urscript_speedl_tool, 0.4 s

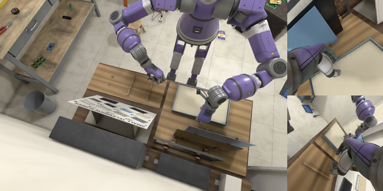R 13 887 452, -9 95 -30, 94 -1 -33, 17, tips 17 25 107, 17 69 108, 6 43 74, -10 40 66. L 268 935 264, 11 94 33, 30 -35 89, 40, tips 15 -19 124, 23 -74 125, 6 -75 125, -10 -40 66. Camera 1853, -6 92 38, 100 7 0

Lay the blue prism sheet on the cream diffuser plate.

speedl(in_tool([0.000, 0.000, 0.000, 0.00, 0.00, 0.00]), a=5) # right
rq_move(211) # right
set_thumb([0.000, 0.000, 0.000]) # right
set_index([0.000, 0.000, 0.000]) # right
set_middle([0.000, 0.000, 0.000]) # right
set_ring([0.000, 0.000, 0.000]) # right
speedl(in_tool([0.002, 0.014, -0.026, 0.09, 0.02, -0.02]), a=5) # left
rq_move(149) # left
set_thumb([0.000, 0.000, 0.000]) # left
set_index([0.000, 0.000, 0.000]) # left
set_middle([0.000, 0.000, 0.000]) # left
set_ring([0.000, 0.000, 0.000]) # left
